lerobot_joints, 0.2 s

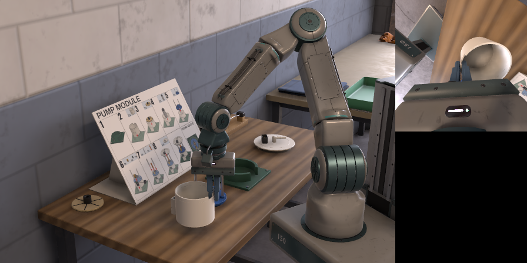R joints -66 -39 -91 138 -51 55 -45, 294 -211 104, -1 0 -100, 82 -58 -1, 4. Torso joints 527. Base. Camera 949 901 808, -45 -81 -37, -88 48 -1
{"j1.pos": -65.9, "j2.pos": -39.3, "j3.pos": -91.0, "j4.pos": 137.7, "j5.pos": -50.6, "j6.pos": 55.1, "j7.pos": -44.6, "grip.pos": 4, "t1.pos": 527.1, "forward.pos": 0.0, "left.pos": 0.0, "turn_left.pos": 0.0}

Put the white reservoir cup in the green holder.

{"j1.pos": -57.8, "j2.pos": -38.4, "j3.pos": -79.8, "j4.pos": 133.5, "j5.pos": -43.2, "j6.pos": 63.3, "j7.pos": -47.4, "grip.pos": 0, "t1.pos": 527.4, "forward.pos": 0.2, "left.pos": 0.0, "turn_left.pos": 0.0}
